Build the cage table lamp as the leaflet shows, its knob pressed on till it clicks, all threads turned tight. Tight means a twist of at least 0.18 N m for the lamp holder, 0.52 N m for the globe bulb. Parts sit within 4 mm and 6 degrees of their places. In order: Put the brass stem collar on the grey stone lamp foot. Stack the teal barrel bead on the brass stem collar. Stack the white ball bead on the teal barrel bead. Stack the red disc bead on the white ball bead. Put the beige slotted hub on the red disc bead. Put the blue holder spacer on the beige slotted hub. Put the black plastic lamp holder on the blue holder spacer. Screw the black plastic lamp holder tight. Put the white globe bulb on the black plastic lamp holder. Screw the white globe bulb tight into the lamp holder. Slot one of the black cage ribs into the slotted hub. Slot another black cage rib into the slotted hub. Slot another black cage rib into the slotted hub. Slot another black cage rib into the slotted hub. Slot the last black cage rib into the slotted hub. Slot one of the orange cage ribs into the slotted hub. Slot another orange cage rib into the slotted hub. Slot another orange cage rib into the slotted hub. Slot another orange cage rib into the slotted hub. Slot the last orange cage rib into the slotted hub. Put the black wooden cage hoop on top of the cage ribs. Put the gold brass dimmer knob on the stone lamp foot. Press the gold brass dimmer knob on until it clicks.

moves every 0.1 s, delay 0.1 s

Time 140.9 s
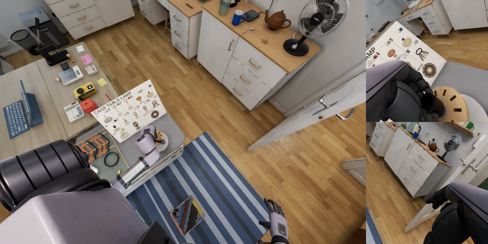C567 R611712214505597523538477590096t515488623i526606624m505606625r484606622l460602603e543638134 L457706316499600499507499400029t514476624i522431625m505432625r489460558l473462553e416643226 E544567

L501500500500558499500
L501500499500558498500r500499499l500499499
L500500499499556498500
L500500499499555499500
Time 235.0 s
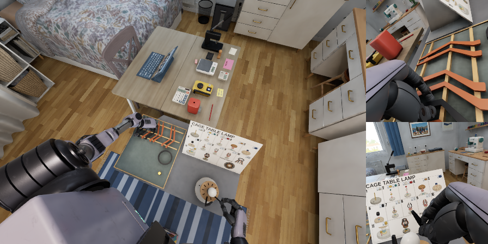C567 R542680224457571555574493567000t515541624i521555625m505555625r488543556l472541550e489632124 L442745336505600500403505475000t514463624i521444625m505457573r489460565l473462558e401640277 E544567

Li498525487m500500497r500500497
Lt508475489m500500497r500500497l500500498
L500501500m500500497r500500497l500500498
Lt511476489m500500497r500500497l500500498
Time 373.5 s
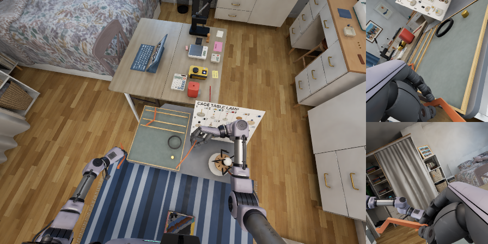C568 R512670286434539435425475561000t515539623i521553625m505553624r488543556l472540551e556650224 L398735281493597525427512433000t514464624i521444625m505455563r488458556l472460551e395638195 E505569

B496502510
B491504522
B484507538
R498501497 B478509552
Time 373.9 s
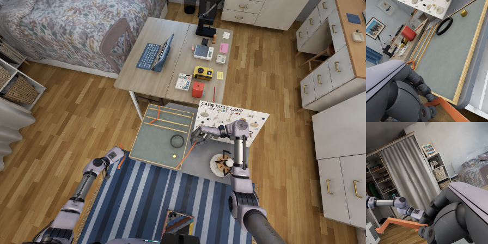C569 R514669285434539436425475561000t515539623i521553625m505553624r488543556l472540551e558650222 L400735280493596526427513433000t515463624i521444625m505455563r488457556l472460550e397638193 E505569

B474509562
B471508569
B469509573
B468510575
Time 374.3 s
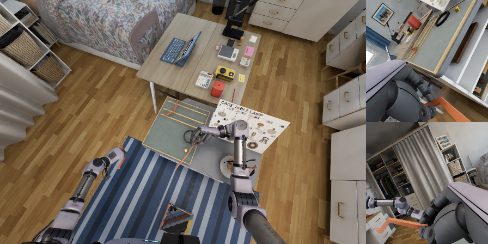C569 R510671286436539434424475560000t515539623i521553625m505553624r488543556l472540551e555651224 L396736279493597525428512432000t515464624i521444625m505455563r488457556l472459550e395640192 E505569

B470511570
B473510564
B477509557
B481508546
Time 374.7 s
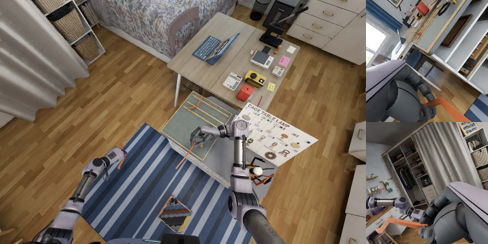C568 R507669286434539435425475561000t515539623i521553625m505553624r488543556l472540551e550649224 L393734282493597525427512433000t515464624i521444625m505455563r488457556l472459550e390637196 E505569

B486506534
B493503519
hold
hold
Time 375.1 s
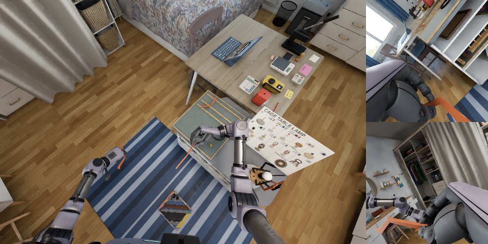C568 R514671288434539436425475562000t515539623i521553625m505553624r488543556l472540551e557651226 L399737284493596525426512434000t515464624i521444625m505455563r488457556l472459550e396640198 E505569

hold
hold
hold
hold
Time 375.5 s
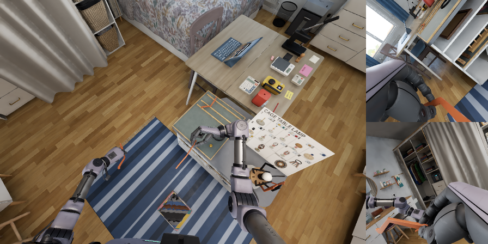C568 R514671288433539436426475562000t515539623i521553625m505553624r488543556l472540551e557651225 L400737285493596525426512434000t515464624i521444625m505455563r488457556l472459550e396640198 E505569

R508500499499504494500
R517500497498508487500
R527501494497512481500t504523490i499484493
R532502494497514476500
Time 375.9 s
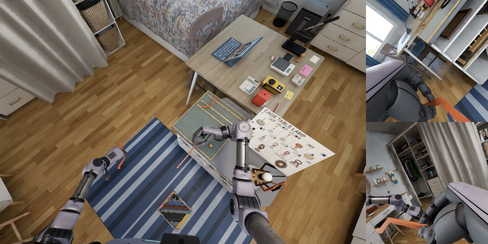C568 R518672288434544440428483567000t515539623i521553625m505553624r488543556l472540551e559652222 L400737285493596525426512434000t515464624i521444625m505455563r488457556l472459550e396640198 E505569

R535502494497516474500
R537501493496518473500
R538501493495519473500
R538502493495519473500
